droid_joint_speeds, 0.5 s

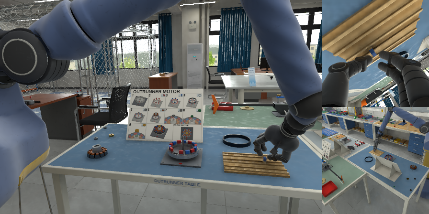R joints -1 119 -88 95 43 20 60, 325 -968 47, 65 5 -75, 50 72 48, 13, tips 0 -18 177, 15 18 178, -15 17 178. Torso joints 656. Base. Camera -493 -601 441, 97 6 -23, 6 -100 -4

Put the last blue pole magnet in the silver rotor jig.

[0.00, -0.03, 0.00, -0.02, -0.01, -0.01, -0.01, 1.00, 0.000, 0.011, 0.001, 0.000, -0.010, -0.002, 0.000, -0.015, 0.000, 0.000, 0.000, 0.000, 0.000]
